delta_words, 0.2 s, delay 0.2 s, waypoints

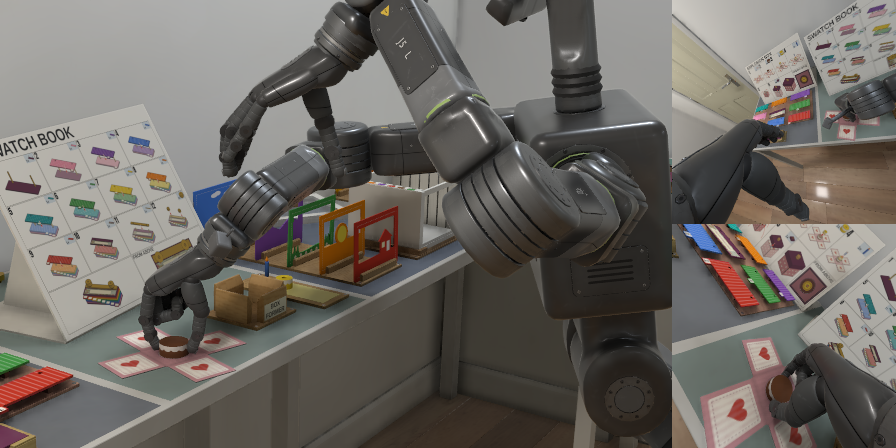R -206 567 1417, -1 100 0, -99 -1 15, 22, tips 15 21 125, 15 71 125, 6 45 63, -10 43 56, -22 41 51. L -49 273 1218, 0 100 0, 100 0 -7, 96, tips 15 12 123, 21 -106 124, 4 -106 125, -13 -107 122, -28 -104 102. Base. Camera 1384, 1 27 96, 100 -2 0

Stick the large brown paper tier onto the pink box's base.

R tipaway 0 open 1t500499500i500501500m500500500r500500500l501499501 L right 0 tipaway 0 B500500500
